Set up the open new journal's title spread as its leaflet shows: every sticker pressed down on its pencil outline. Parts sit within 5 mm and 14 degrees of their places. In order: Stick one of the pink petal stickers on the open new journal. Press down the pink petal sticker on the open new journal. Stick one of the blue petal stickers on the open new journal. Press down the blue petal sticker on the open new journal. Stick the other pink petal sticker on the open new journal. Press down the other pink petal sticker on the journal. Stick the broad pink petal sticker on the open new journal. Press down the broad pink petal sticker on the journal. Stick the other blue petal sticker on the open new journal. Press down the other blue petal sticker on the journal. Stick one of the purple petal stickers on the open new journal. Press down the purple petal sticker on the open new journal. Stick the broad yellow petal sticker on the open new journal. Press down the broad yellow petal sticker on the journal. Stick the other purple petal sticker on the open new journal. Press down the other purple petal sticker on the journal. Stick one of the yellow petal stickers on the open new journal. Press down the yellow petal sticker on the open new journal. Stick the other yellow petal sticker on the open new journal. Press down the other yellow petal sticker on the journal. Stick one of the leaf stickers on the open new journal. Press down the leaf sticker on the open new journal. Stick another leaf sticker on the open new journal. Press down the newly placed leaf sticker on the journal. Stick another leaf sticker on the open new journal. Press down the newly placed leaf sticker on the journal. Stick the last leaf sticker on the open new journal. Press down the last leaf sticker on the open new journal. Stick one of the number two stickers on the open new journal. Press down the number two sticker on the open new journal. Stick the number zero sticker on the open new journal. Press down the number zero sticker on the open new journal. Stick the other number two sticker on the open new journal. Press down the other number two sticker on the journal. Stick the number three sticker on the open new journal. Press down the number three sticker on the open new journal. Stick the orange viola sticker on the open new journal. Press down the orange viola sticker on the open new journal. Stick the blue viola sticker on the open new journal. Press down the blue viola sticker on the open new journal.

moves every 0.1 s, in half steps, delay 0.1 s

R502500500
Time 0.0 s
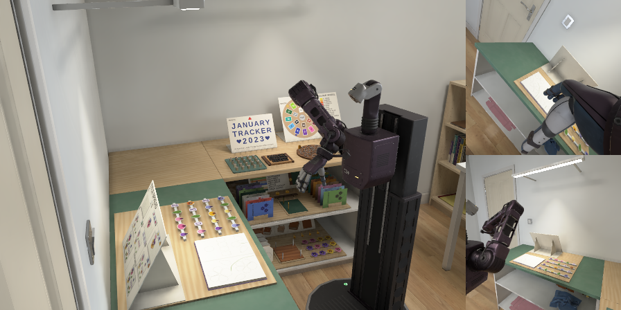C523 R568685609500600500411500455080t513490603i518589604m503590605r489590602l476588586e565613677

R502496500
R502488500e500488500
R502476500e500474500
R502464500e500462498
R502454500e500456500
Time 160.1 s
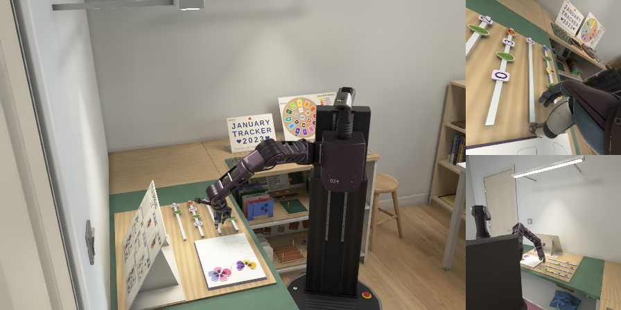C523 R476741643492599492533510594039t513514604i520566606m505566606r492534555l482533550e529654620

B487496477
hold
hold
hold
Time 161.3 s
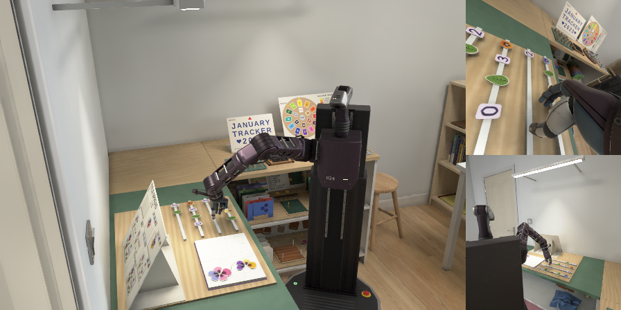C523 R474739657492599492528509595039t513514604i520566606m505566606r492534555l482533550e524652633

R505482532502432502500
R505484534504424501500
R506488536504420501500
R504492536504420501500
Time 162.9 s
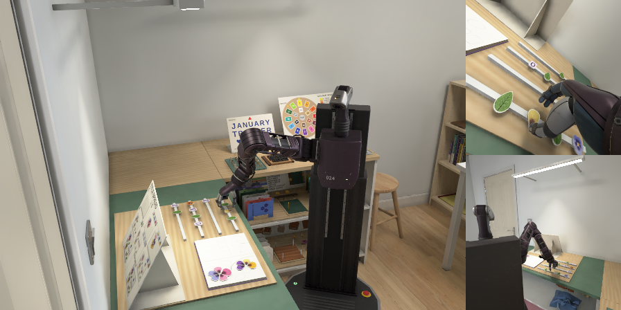C523 R486743679500600495402499480039t513514604i520566606m505566606r492534555l482533550e514651643

R513508501498490500500
R508504500498494500500
hold
hold
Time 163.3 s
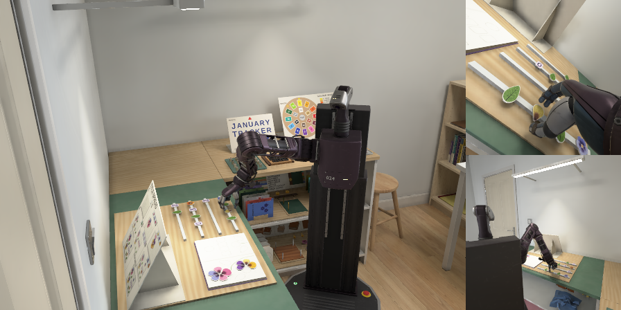C523 R488745679499600494404498473039t513514604i520566606m505566606r492534555l482533550e511654645

R502500500
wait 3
R496504499
R490510500
R490516500
R494518501
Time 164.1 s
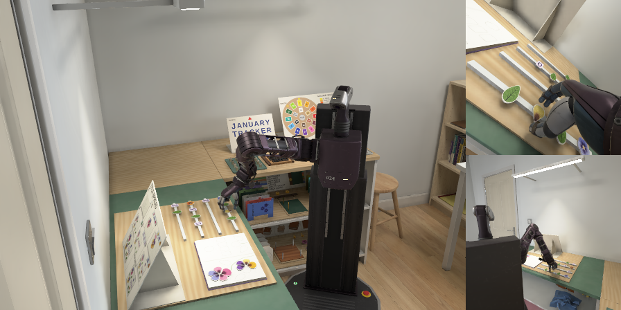C523 R487746679499600494404498473039t513514604i520566606m505566606r492534555l482533550e511655645

R500512500
R502504500502500500500
hold
R502498500500500500500
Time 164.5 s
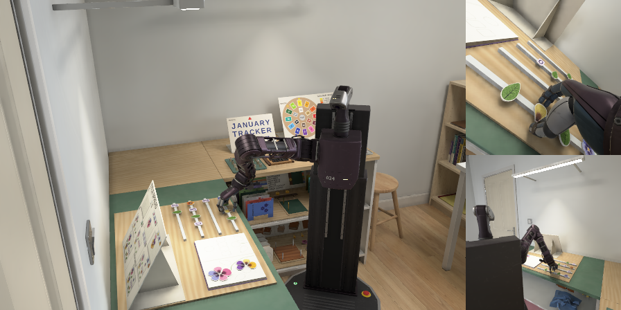C523 R486749679500600495404498473039t513514604i520566606m505566606r492534555l482533550e510658646

hold
Rt500505500i500494500m500494500
hold
Rt500505500i500494500m500494500
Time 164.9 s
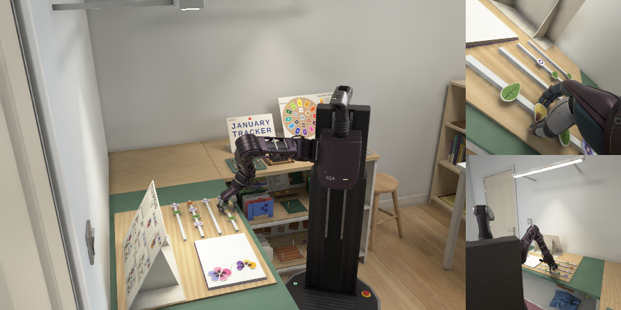C523 R486749679500600495404498473038t513514604i520565606m505565606r492534555l482533550e510658646

R502498500t500501500i500499500m500499500
Rt500502499i499499499m500499499r500500499l500500499
Rr500500498l500500498
Rt500504499i500497499m500497499
Ri500497500r500500498
hold
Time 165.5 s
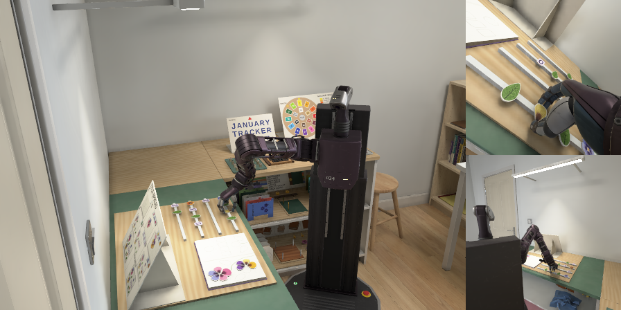C523 R486749679500600495404498473031t513517604i520561605m505561605r492534554l482533548e510658646

R502498500l501501499
R502496500
R502492500
R502486500
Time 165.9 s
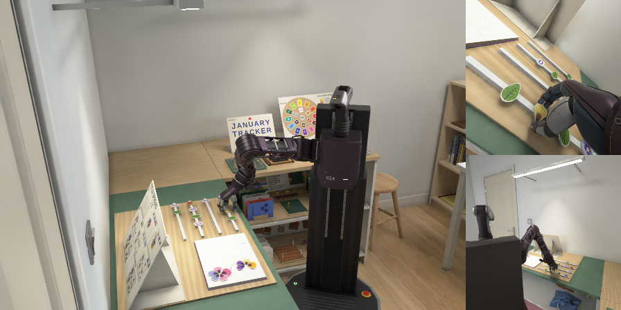C523 R486748679500600495404498473030t513517604i520560605m505560605r492534553l482534547e510657645

R502480500
R502482500
hold
hold
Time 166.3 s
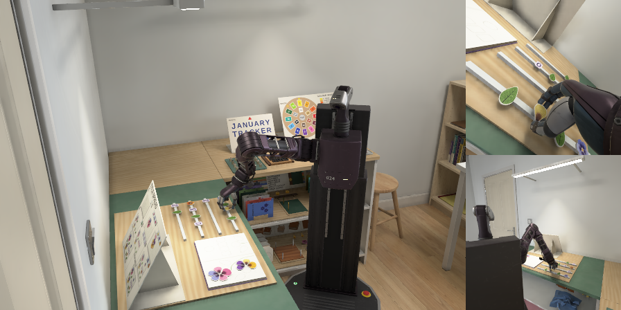C523 R486745679500600495404498473030t513517604i520560605m505560605r492534553l482534547e511655645

hold
hold
R505490485500494500500
R508482463500486500500e522476487
R513476436500474498500
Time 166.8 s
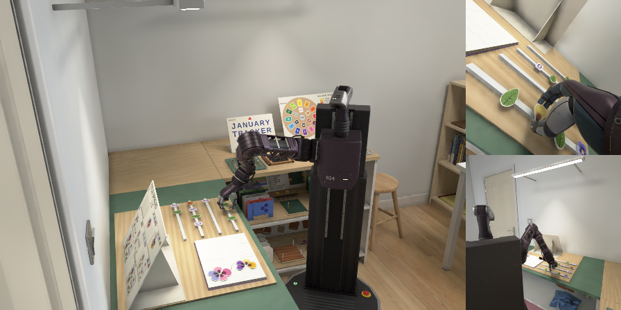C523 R486744677500600494404498471030t513517604i520560605m505560605r492534553l482534547e512654644

R518478414500466498500
R521484391500458498500
R524490376500452498500e569478452
R525496368502448498500e569482458
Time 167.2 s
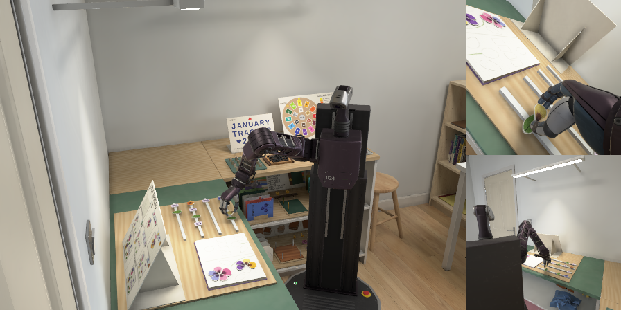C523 R490740658503600495415500448030t513517604i520560605m505560605r492534553l482534547e522648636

R525498368502446500500e564486466
R526498367500446500500e559492469
R527498369500448498500e550496475
R527498369500448498500e542500479
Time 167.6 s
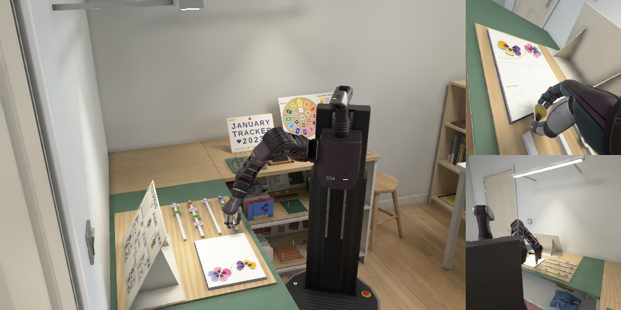C523 R494740631505600498440501420030t513517604i520560605m505560605r492534553l482534547e536645628

R525498370500448500500e533506483
R525498368500448500500e525512482
R525500372502450500500e517520482
R526502374500450500500
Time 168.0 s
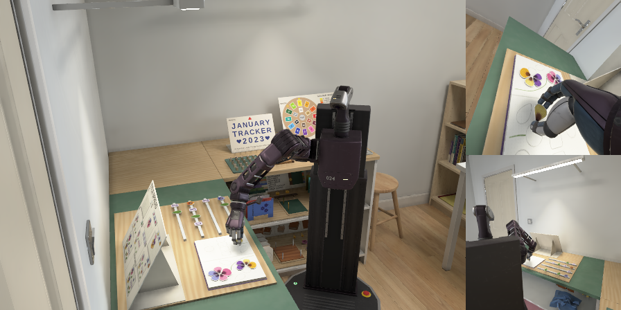C523 R499740605506600501473503404030t513517604i520560605m505560605r492534553l482534547e544646624

R525506378500452500500
R522512395500458500500
R517516417500466500500
R510518445500478500500
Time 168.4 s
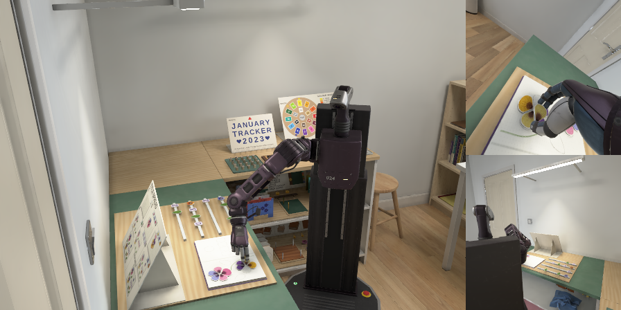C523 R503742581505600505505504400030t513517604i520560605m505560605r492534553l482534547e546654620

R507516466498486500500
R504514483e500530492
R503512495e503522493
R502510502500500500500e501516496
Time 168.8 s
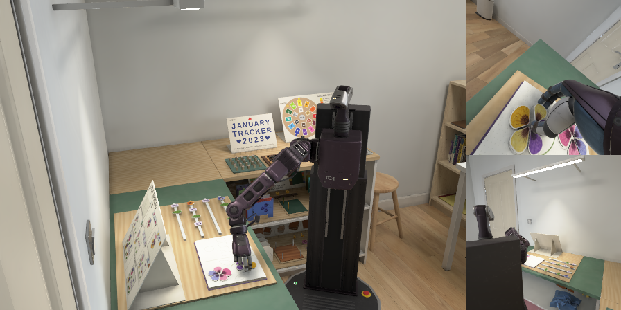C523 R504746574505600505514504401030t513517604i520560605m505560605r492534553l482534547e545662618

R500506502
hold
R502500502
hold
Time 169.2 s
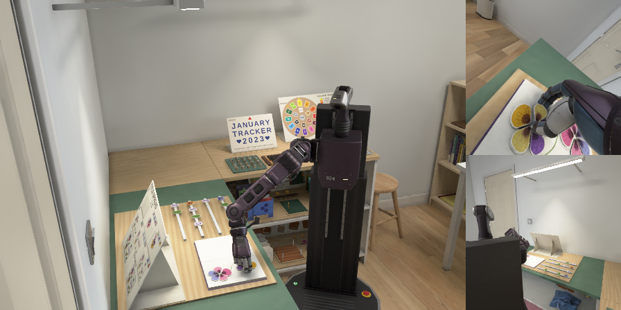C523 R504747574505600505514504401030t513517604i520560605m505560605r492534553l482534547e545664617

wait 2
Rt500502500i500499500m500499500
Rt501500500i500499500m500499500
Rt500498500i500502500m500502500
Rt500496500i500504500m500504500
Ri500504500m500504500
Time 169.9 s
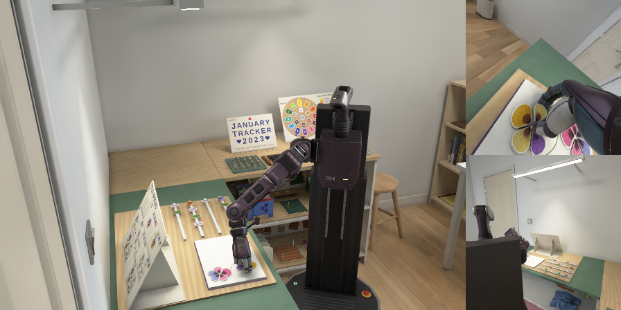C523 R504747574505600505514504401032t513516604i520561606m505561605r492534553l482534547e545664617

Rt500498500i500504500m500504500r500500501l500500501
Rr500500502
hold
R502494502l500500501
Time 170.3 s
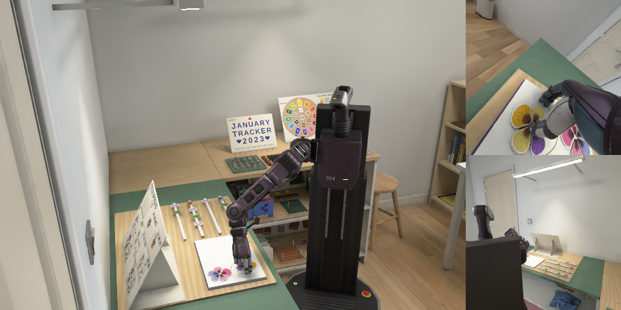C523 R504747574505600505514504401040t513513604i520566606m505565605r492534554l482534548e545664617

R502490502
R500488508502500500500
R499490523506500501500r500500501
R498492529509500502500l500499501
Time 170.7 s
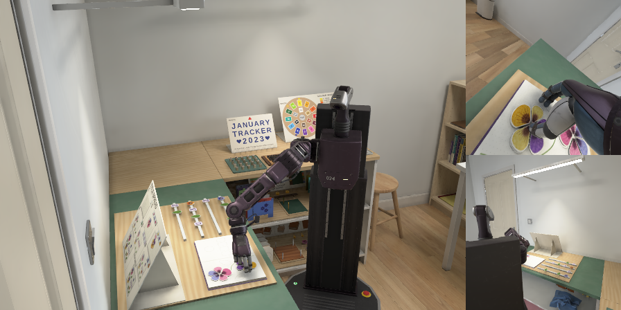C523 R504745575505600506514505401040t513513604i520566606m505566605r492534555l482534549e546663617

R499496525509500502500
R501502516
R502512508
R500514502
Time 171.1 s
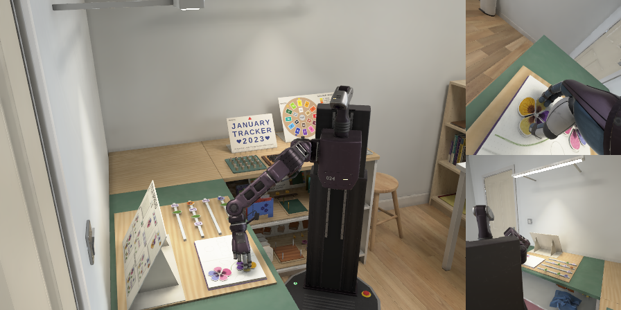C523 R504746580504599510514510401040t513513604i520566606m505566605r492534555l482533550e547662617

hold
R500502502
R501490504
R501478504
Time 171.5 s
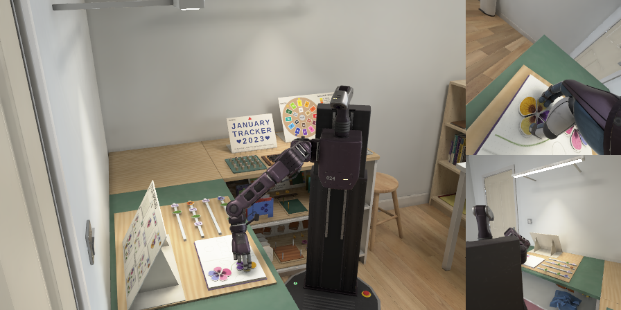C523 R504746580504599510514509401040t513513604i520566605m505565605r492534555l482533550e546663617

R502468502
R504470501
R504482501
R502490500
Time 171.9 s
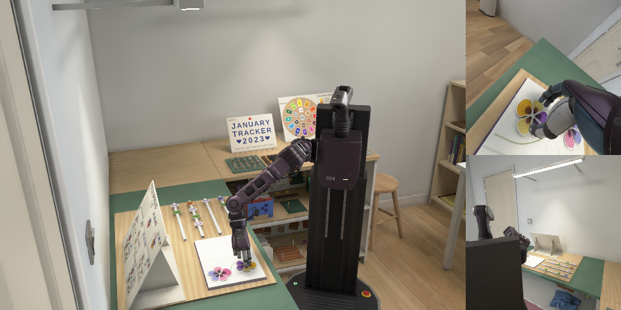C523 R504741580504599510514510401040t513513604i520566605m505566605r492534555l482533550e548660617

hold
hold
hold
R498490517t500504500i500498500m500498500
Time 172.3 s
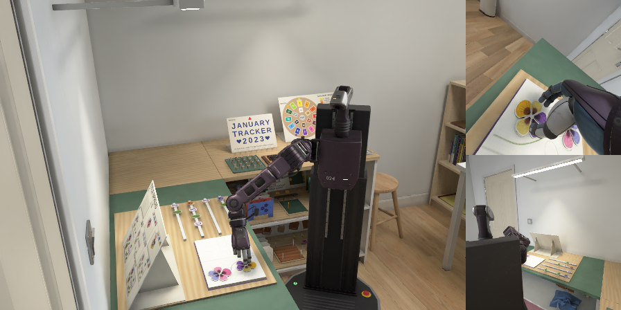C523 R504740580504599510514510401040t513513604i520566605m505566605r492534555l482533550e548659618

R494480536500498500500t500509499i499495499m500496499r500500498l501500499e490474510
R485472565t500504500i500498500m500498500r500499500l501500500e483460518
R480472586498498500500t500498500i500501500m500501500
R475476610i500502500m500501500r500500501l500500501
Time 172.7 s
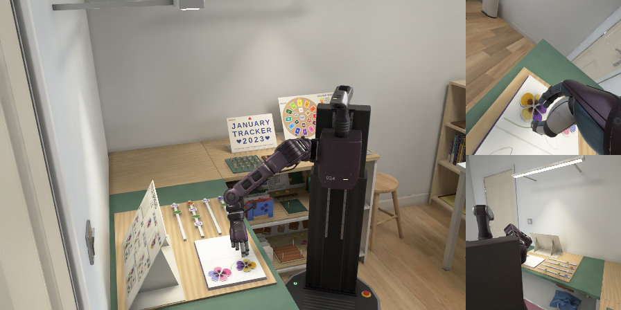C523 R501737589504599510514509402031t513519604i520563605m505563605r492534555l482533549e547654619

R471480623498502498500i500501500m500501500
R470488633496506499500e449466540
R470492637496510499500e434460555
R472496637498514498500e427458569
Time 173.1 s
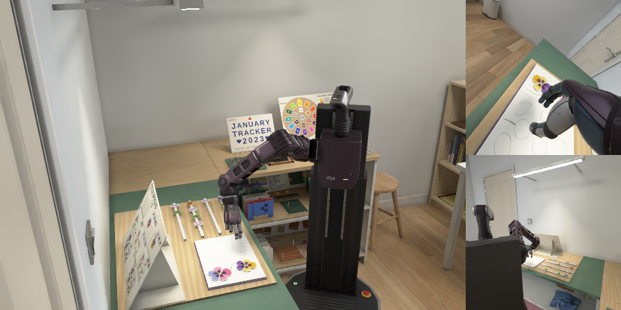C523 R496733613504600507512506401037t513514604i520564605m505564605r492534556l482533550e539647626

R474498635498518500500e430470566
R478502634498520500500e435486561
R478502636498524500500e433490568
R478506634498526500500e429486589
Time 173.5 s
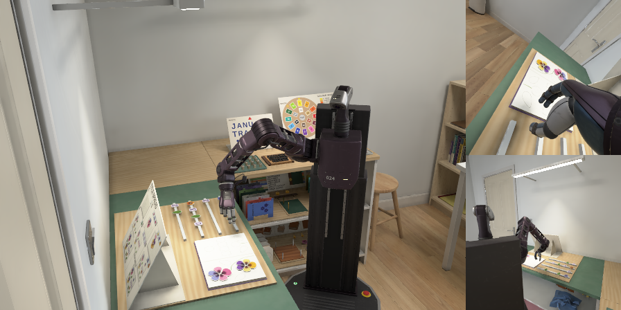C523 R491733637505600504501504400037t513514604i520564605m505564605r492534556l482533550e526640639

R478510634498528500500e431494595
R480512635498530500500e435504598
R481514631498530500500e441508605
R482520627496530501500e444518602
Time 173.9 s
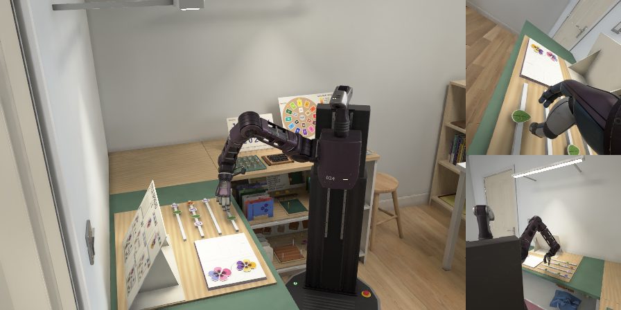C523 R486735667505600500479501402037t513514604i520564605m505564605r492534556l482533550e512639658

R482526623498530500500e453522606
R486530603498526502500e462528590
R489530580498520502500e471534566
R493526551500514502500e479530537
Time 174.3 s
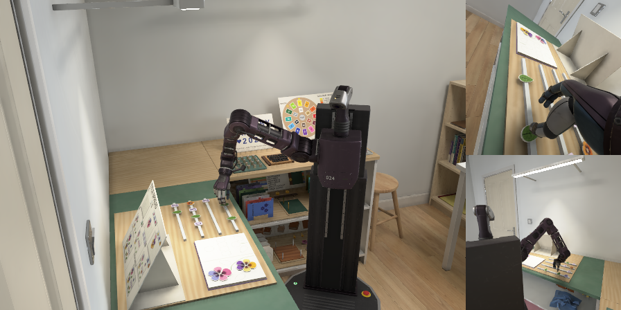C523 R483741690504600496461498408037t513514604i520564605m505564605r492534556l482533550e503643679

R496518528502508500500
R499510515502504500500
R500506508
hold
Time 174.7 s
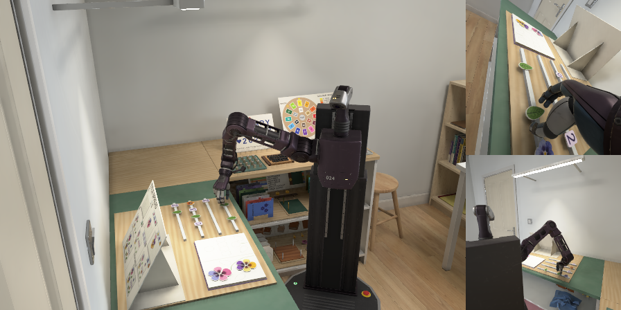C523 R482745696504600496456499410037t513514604i520564605m505564605r492534556l482533550e500647684

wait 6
R502500498
hold
hold
hold
R498504492
R496510489498502500500
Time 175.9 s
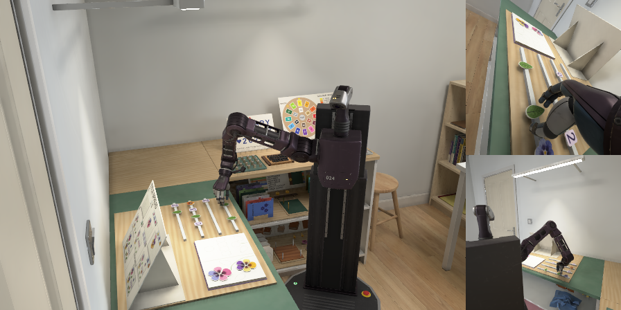C523 R482745696504600496456499410037t513514604i520564605m505564605r492534556l482533550e500648685

R496516491
R499516494
R502510498
R502504498
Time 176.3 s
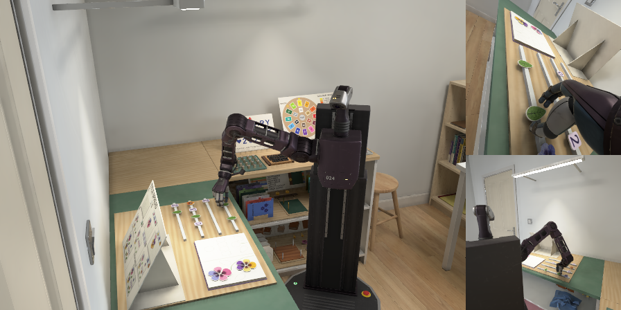C523 R481748695504600496455498411037t513514604i520564605m505564605r492534556l482533550e499649686

hold
hold
hold
R501498496502528500500
R500500492502556500500
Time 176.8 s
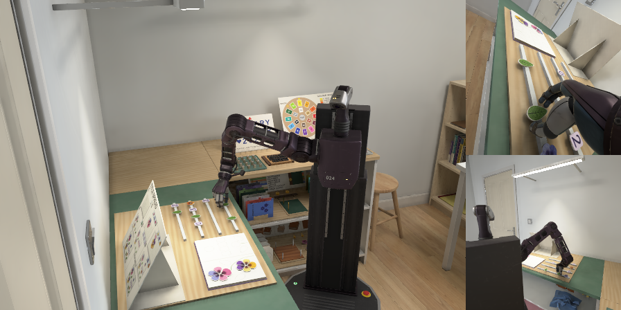C523 R481748695504600496455498411037t513514604i520564605m505564605r492534556l482533550e499650686

R502500491500572502500
R502498491500574500500e508488482
R504498491500574500500t503503500e509490465
R504500491502574500500
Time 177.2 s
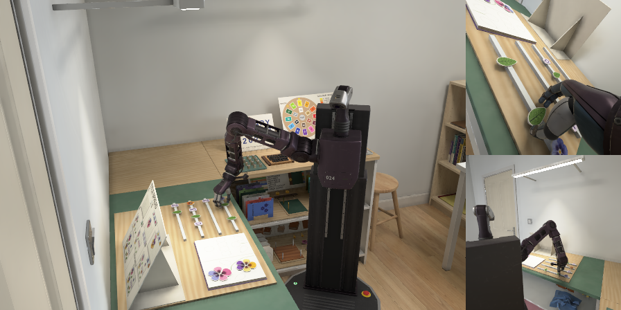C523 R480748694502600495421498439040t511512604i520564605m505564605r492534556l482533550e500646683

R505500495500574500500t500501500
R505498497500574500500
R506498499500574502500
R506498499502572502500e513492458
